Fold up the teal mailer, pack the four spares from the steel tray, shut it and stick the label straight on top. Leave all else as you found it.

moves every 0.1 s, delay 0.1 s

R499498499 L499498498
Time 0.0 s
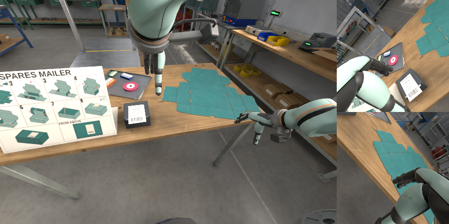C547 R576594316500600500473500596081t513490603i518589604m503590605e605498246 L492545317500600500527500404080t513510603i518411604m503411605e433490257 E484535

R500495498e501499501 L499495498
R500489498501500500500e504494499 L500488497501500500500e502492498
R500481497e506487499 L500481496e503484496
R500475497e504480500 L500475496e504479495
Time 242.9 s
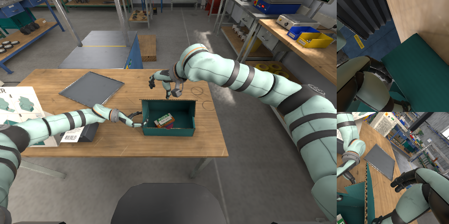C553 R490587336487599510424483562064t513501605i518578605m503577606e584564302 L467630338582521553445501584049t513491604i515429605m503430605e389579282 E500548

R501516485500509500500t500499500 Li505503501
R501516485500509500500
R500516485500509501500t501499500 Li505503501
R501517486500511501500t502499500
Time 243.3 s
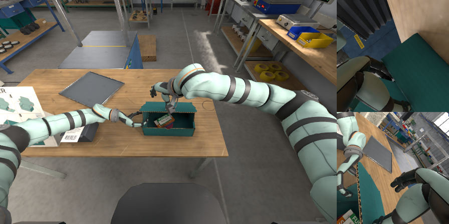C553 R490595330488599512433483572064t511501605i518578605m503577606e584569301 L467630338582521553445502584049t513491604i516429605m503430605e389579282 E500548

R503518489501514500500 Li506503500
R503519493501515500500t503499500 Li506503500
R504521496501516501500
R504522500503514502500t504498500 Li505504500
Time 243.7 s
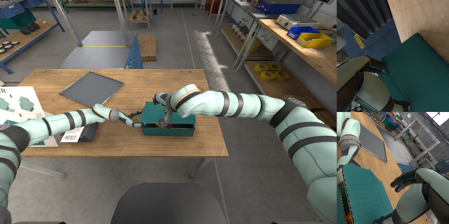C553 R491603327490598516451481585064t510501605i518578605m503577606e581575300 L467630338582521553445502584049t513491604i518430605m504430605e389579283 E500548

R503522503504511502500t505498500
R502520506506508503500
R502518508510504504500t505499500
R503515508513501506500t504501500
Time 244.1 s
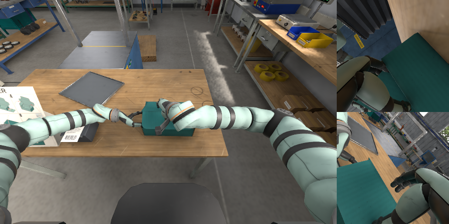C553 R492611329488596526463471588067t514498604i518578605m503577606e581584296 L467630339582522553445502584049t513491604i518430605m503430605e389579283 E500548

R503511507515500506500 Li504503501
R502510509512500505500t501504500
R501512512507500503500t500504500
R501510511t499504500 Li503504500
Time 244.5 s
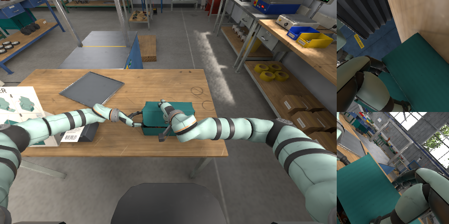C553 R493616333482589541465455583066t516499604i518578605m503577606e584589292 L467630339582522553445502584049t513491604i518430606m503430605e389579283 E500548

R501506506502500500500t498503500
Rt497503500
Rt496502501
R501500503t496502501 Lm500499500
R501498503t496502501 L500502501i503503500
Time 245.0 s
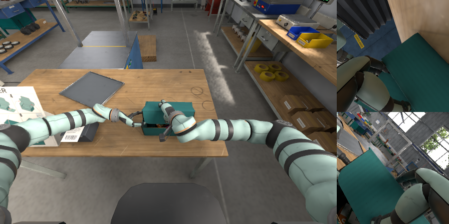C553 R493617334482589542466454582065t515501604i518578605m503577606e584589292 L467630339582521553445502584048t513491604i518430605m504431605e389579283 E500548

R501494503500500499500t495503500e501494504 L500500501
R502490502t495503500e501492505 L499498501m500498500
R502488501499499499500t495503500 L498497501m500499500
R502490500t495503500 L495495495i502502500
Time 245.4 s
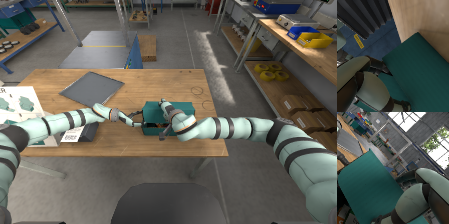C553 R493614334482589541465455582064t514501605i518578605m503577606e584587293 L467629338582521554445501583048t513491604i519431605m504429605e388578282 E500548

R501495500 L491495486i501501500m500501500
Rt496502500 L487495481
L486494480i501499500
L486494480500501500500i500498500
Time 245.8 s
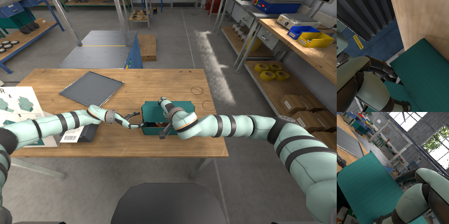C554 R493612333482590540465456583063t512502605i518578605m503577606e584586293 L462628333581521554445500583047t513491604i520433605m504429605e382575276 E500548

L487495480i498498500
R502502500501500501500 L487492479i497498500e486487487
R502507499503500502500 L484486475
R502511498505500502500t498501500 L482483473
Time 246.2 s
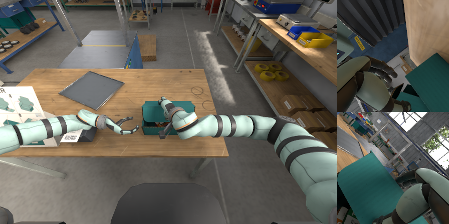C554 R493613333481589541465455582063t512502605i518578605m503577606e585587292 L456625324582521554445500583048t513491604i518431605m504430605e375569269 E500548

R502511497506500502500 L481481472
R502509497 L485485478
R502504499502500500500t498500500 L494493490
R501502500501500500500 L500498498
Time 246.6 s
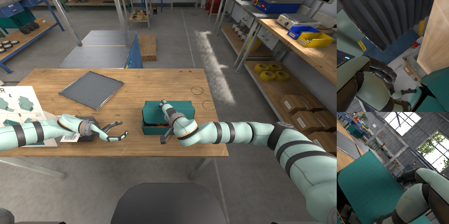C553 R494617333480586546466449579064t512502605i518579605m503577606e586591290 L448618314581521554445500583048t513491604i518430605m504430605e370562262 E500548

R501501501t499500500
Ri500499501
hold
Ri500499500
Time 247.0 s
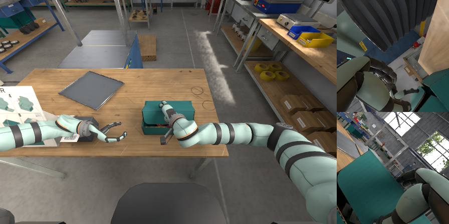C554 R494617333480586547466449579064t512501605i518578606m503577606e585591289 L448618314582521553445500584048t513491604i518430605m504430605e370562261 E500548

Rt500501500i500501500
Rt500505500i500498500m500499499
Rt500507500i500496500m500498499
hold
Rt500508500i500495500m500497500
Rt500506500i500496500m500498500
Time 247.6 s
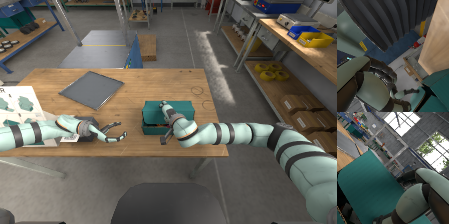C554 R494617333480586547466449579061t513503604i518578605m503576605e585591289 L448618314582521553445500584048t513491604i518430605m504430605e370562261 E500548

Rt500504500i500497500m500499500
Rt500502500i500499500
R501500501501499501500t500502500m500501500
R501500503502499501500t500502500
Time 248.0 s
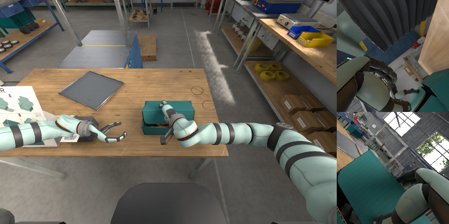C554 R494617333479586547466448579061t513502604i518577605m503575605e586591289 L448618314582521553445500584048t513491604i518430605m504430605e370562261 E500548

R501501504503499501500t500502500i500499500
R501501505503499501500
R501500503502499501500t499501500
hold
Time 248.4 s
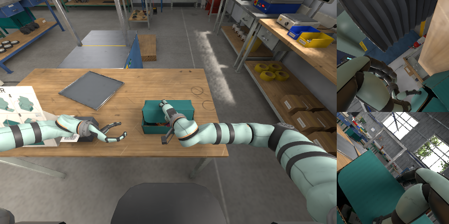C554 R493617335477584550466445576062t513502604i518577605m503575605e586591289 L448618314582521553445500584048t513491604i518430605m504430605e370562261 E500548

hold
R501504499502500501500e501499499
R502509499504499502500e502503496
R502510497506499503500i500501500e502509492
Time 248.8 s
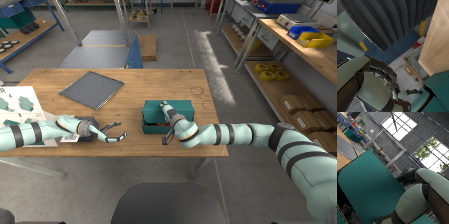C553 R494620335476582552466443575062t513502604i518577605m503575605e587591288 L448619314582521553445500584048t513491604i518430605m504430605e370563262 E500548

R502510495507500503500e502512490
R501510495503500501500e500508494
R501508496498500500500
R501505497
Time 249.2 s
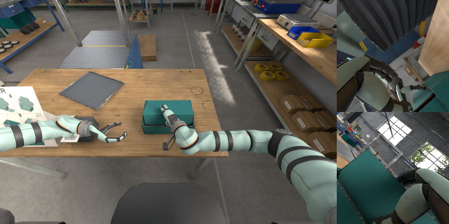C553 R494624333474580555467439572064t513501604i518579605m503577605e587595286 L448619314582521553445500584048t513491604i518430605m504430605e370563262 E500548

hold
Ri500498501
hold
R500500500499500499500
R499500500493500496500
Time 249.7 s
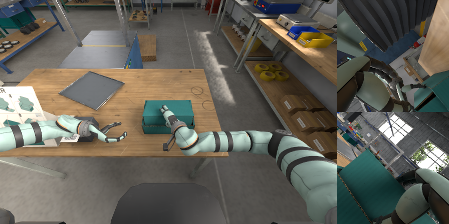C553 R494624333475580554467440573064t513501604i518580605m503577605e587595286 L448619314582521553445500584048t513491604i518430605m504430605e370563262 E500548

R499501499487500494500
R498501499485500493500 L501498500
R498500498484500493500e491485515
R499500497484500493500
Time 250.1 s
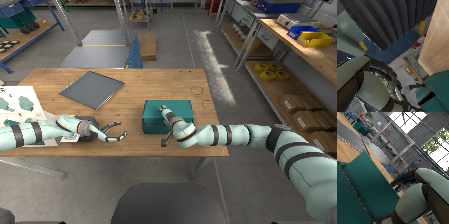C554 R493625332483592536463460584062t512503604i518579606m503577605e584590290 L448618314582521553445500584048t513491604i518430605m504430605e370563261 E500548

R499502497484499492500t500498501i500499500m500501501
R500503497484499492500
R500502498485500493500
R500502499487500494500i500499499
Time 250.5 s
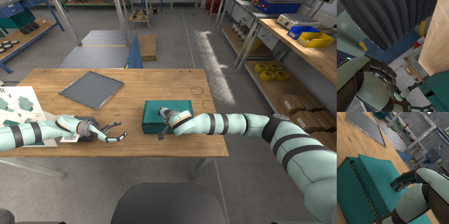C554 R493627330494599514459485590065t512501605i518578605m503579605e580585295 L448618314582521553445500584048t513491604i518430605m504430605e370562261 E500548

R500503499489500495500i500499500
R501504499493500497500m501499500
R501504499
R501505499m501498500
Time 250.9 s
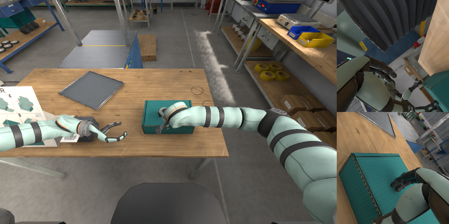C554 R493629330499600503458497591065t512501605i518577605m503579605e578583297 L448618314582521553445500584048t513491604i518430605m504430605e370562261 E500548

R501505499
Rt500500499m500498500
L501499499
Rm500497501
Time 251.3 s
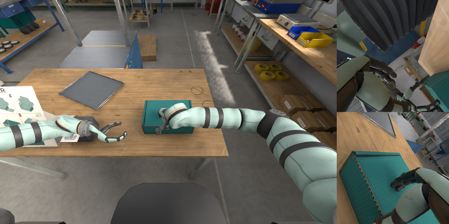C553 R493630330499600504458496591065t512501604i518577605m504579605e578583297 L448618314582521553445500584048t513491604i518430605m504430605e370562262 E500548

hold
R501501498t500504500i500498500m500495501 Lt500497500i500503500m500503500
R501494498t500509501i500492500m500491501 Lt500495500i500505500m500505500
R501485499t500512501i500489500m500487501e500489505 Lt500495500i500505500m500505500
R501479499t500505500i500496500m500493500 Lt500495500i500505500m500505500
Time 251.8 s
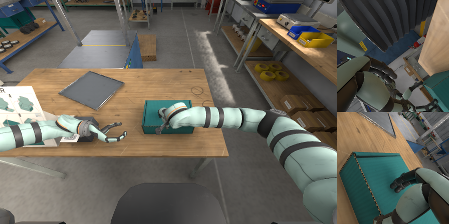C554 R493627330499600503458497591049t512508605i518570606m504571606e578581297 L448618314582521553445500584040t513487604i518435605m504434605e370562261 E500548

R502480499t500502500i500496500m500495500 L500498498499499499500t500499500i500501500m500501500
R505486501500497500500t500502500i500497500 L494499495496494496500t500494499i500504499m500502499
R509493504499495500500t500502500i500498500 L487499492493490493500t500499500i500501500m499500500
R511495505500494500500t501508499i500495499m500497499 L484499491491488492500t500494499i500505499m500502500
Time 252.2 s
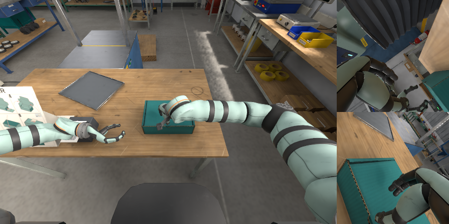C554 R495621331499600502455497589042t512512605i518566606m504566606e581577298 L445619312578520559439508579033t513483604i518438605m503437605e368563257 E500548

R511496505500494500500t500499500i500499500m500499500 L483499491490487491500t500501500i500499500
R512496505500494500500t500500499 L484499491491487491500m500501500
R512496506500493500500t500498500m500501500 L484500491491487491500
R511496506500493500500 L484499492490487491500
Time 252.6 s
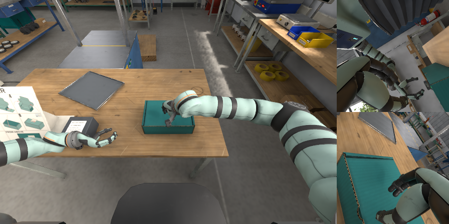C554 R500620334499600502446497584039t513513604i518565606m504565605e586575297 L437619309568520571427528562033t513483604i518438605m503438605e366562250 E500548

R511496505500494500500 L484499492490488491500
R511496505499494500500 L484499491491488491500
R512496505499494500500 L484499491491487492500
R512496505500494500500 L485499492491487491500
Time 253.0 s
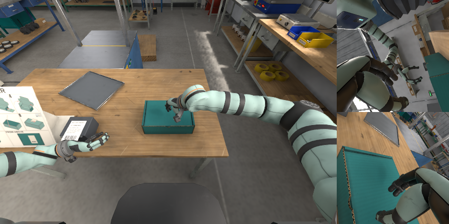C554 R504619336499600501438498579040t513513604i518565606m504566605e591572296 L429619306556523579422547542033t513484604i518438605m503438605e364560243 E500548

R511496505500494500500 L485499492491487491500
R511496505500494500500 L484499492491487491500
R511496505500494500500 L484498491491487491500
R511496505500493500500 L485498491491488491500
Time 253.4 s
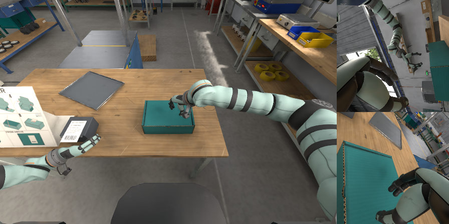C554 R509618339499600501431498572040t513513604i518565606m504566605e595570295 L421619303543529586424562518033t513484604i518438605m503438605e363558238 E500548

R511496505500493500500 L485499492491488491500
R512496505500494499500 L484499492490487491500
R512496505500494499500 L484498493490487492500
R511496505499494500500 L485498493491487492500
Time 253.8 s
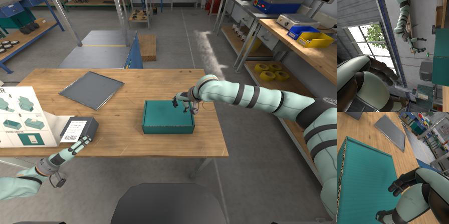C553 R514617342500600501424499565040t513513604i518565606m504566605e598567294 L413620300531537588431572493033t513484604i518438605m503438605e363554235 E500548

R511496505499494500500 L484498492491487491500
R511496505500494500500 L484498492491487491500
R511496505500494500500 L484498492491487491500
R511496505500494500500 L484498492491487491500
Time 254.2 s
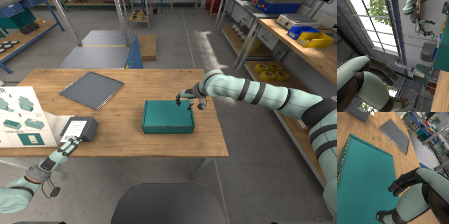C553 R518615344500600500418500557040t513513604i518565606m504566605e600565293 L405620297519547586446578469033t513484604i518438605m503438605e362550233 E500548

R512496506500494500500 L484498493491488492500
R511496505500493500500 L484498493490488492500
R511496505500493500500 L485498493491487491500
R512496505500494500500 L484498493491487491500
